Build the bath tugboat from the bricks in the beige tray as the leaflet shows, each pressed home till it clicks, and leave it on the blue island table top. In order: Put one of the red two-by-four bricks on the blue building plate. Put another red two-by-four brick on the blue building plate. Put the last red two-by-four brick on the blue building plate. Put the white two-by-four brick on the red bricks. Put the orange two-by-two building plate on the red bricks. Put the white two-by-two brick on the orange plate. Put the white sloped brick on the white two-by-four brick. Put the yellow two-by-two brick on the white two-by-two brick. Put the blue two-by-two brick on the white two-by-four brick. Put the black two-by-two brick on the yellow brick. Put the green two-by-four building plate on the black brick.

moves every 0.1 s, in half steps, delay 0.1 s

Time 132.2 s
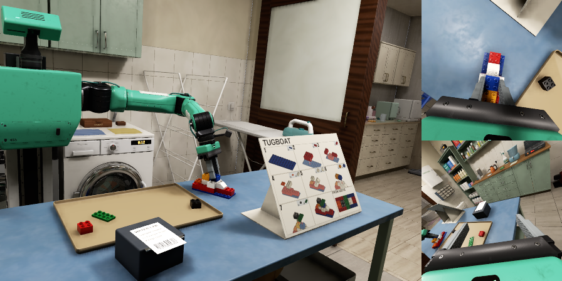C511 R364550424589527463455533417110e226560439 L510592538530594485454500411030e468533636

L498512500
L498514500
hold
hold
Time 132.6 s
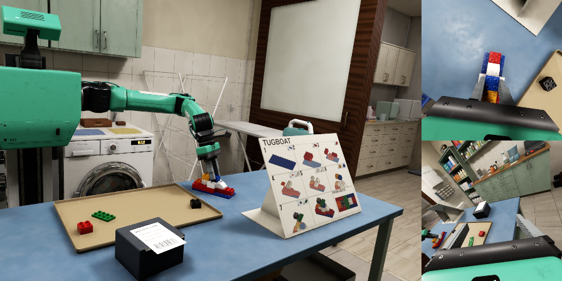C511 R364550424589527463455533417110e226561439 L510593538531594484454500411030e468533636

hold
hold
hold
L498504500
L496498500500500502511
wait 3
L498494502
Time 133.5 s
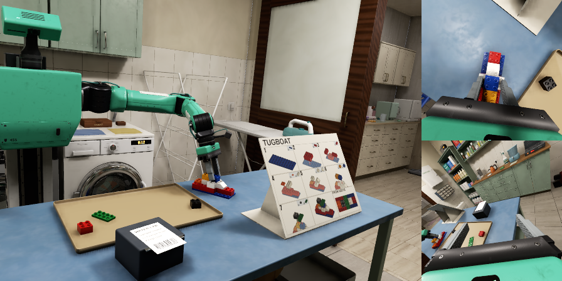C511 R364550424589527463455533417110e226561439 L510593538530594485454500411041e468534636

L498484500
L498468498
L493444490500506500497
L489432479500514500500
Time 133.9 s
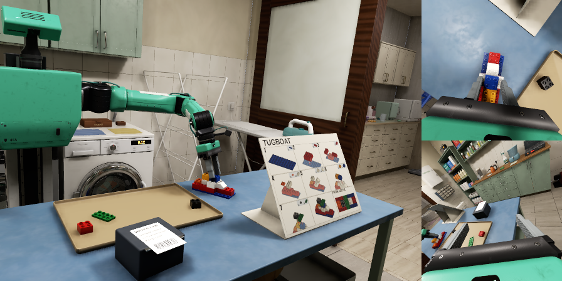C511 R364550424589527463455533417110e226560439 L510590538530594485454500411041e468533636

L479456447500530498500
L469492420500546498500
L464512406500554498500e522506442
L462516406498556500500
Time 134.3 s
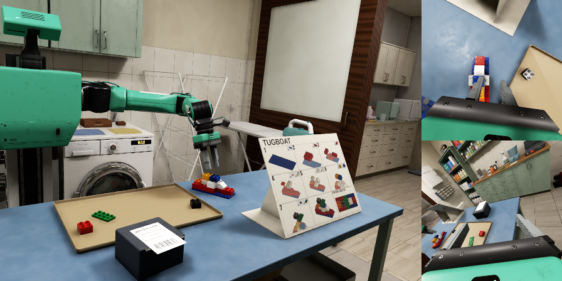C511 R364550425589527462455533417110e226561439 L506581527527594478436500423038e471533630

L460514406498554500500
L460518410498554498500
L465526420498548498500
L472536434498538500500
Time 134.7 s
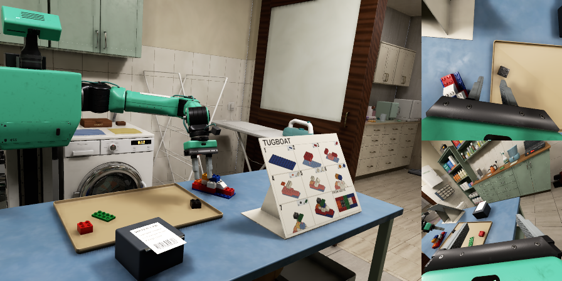C511 R364550424589527463455533417110e226561439 L497585507516594469410500455038e475535616

L484536463498522500500
L493530488
L498516502
hold
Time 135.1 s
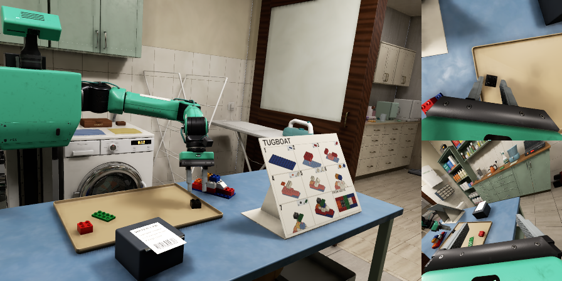C511 R364550424589527463455533417110e226561439 L494593498510593466404500473038e476539609

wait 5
L498498502
hold
L498498504
hold
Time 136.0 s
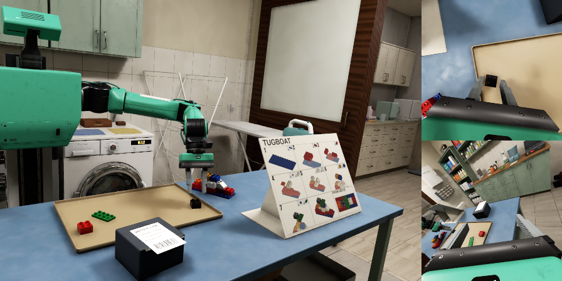C511 R364550424589527463455533417110e226561439 L494594498510593465404500472038e476539609

hold
hold
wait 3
L498508500500502500500
L498520500
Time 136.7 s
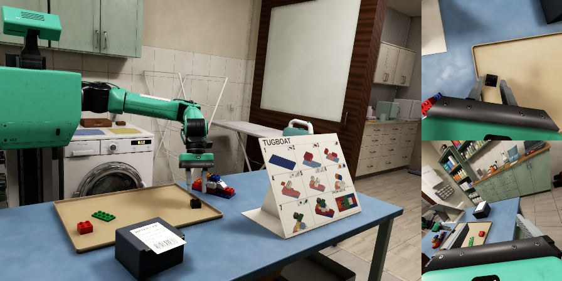C511 R364550424589527463455533417110e226561439 L494594498510593465404500473038e476539609

L498530500
L498534500
L498528500
L498520500500500500461
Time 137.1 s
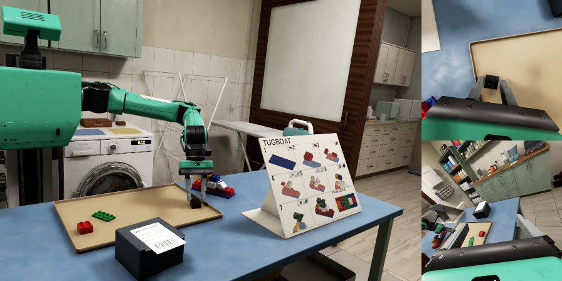C511 R364550424589527463455533417110e226561439 L494601498510593465404500473038e476541609

hold
L498502502
hold
L498500502
L498492502
L498476502
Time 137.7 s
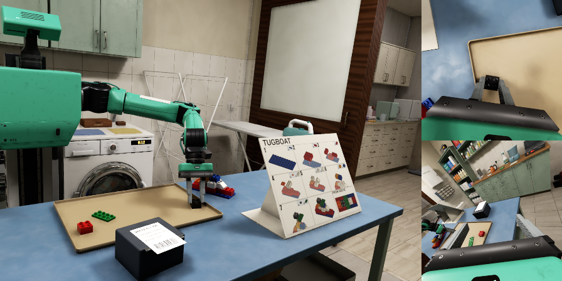C511 R364550424589527463455533417110e226561439 L494602498510593465404500473030e475542609

L498450500
L498430506498498500500e502474504
L504428528500488500500
L509436552500474500500
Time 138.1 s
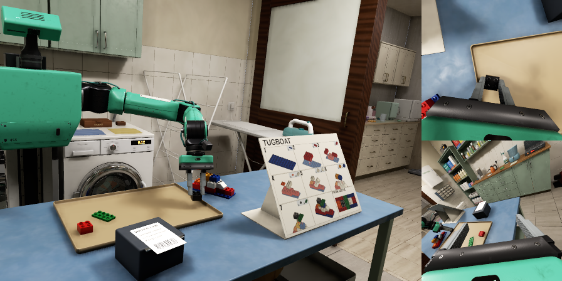C511 R364550424589527463455533417110e226560439 L494593498510593465404500473030e476539610

L513458573500462500500
L518478587500454500500
L518488593500450500500
L518488593500450500500
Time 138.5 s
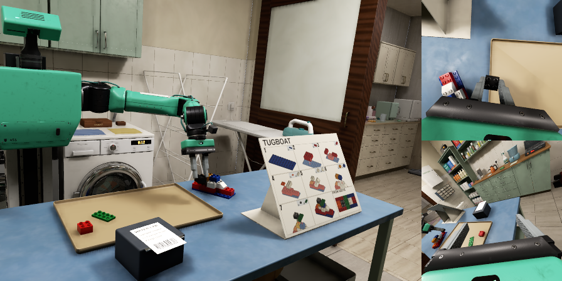C511 R364550425589527463455533417110e226560439 L497584513519593469414500449030e473535622

L518488593502452500500
L518490593502452500500
L513498585500456500500
L511504571500464500500
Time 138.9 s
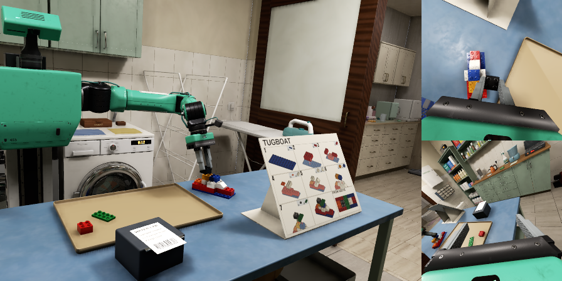C511 R364550424589527463455533417110e226560439 L501582533529593478439500421030e468532636

L507514542500478500500
L501518514
L498512500
L498504500
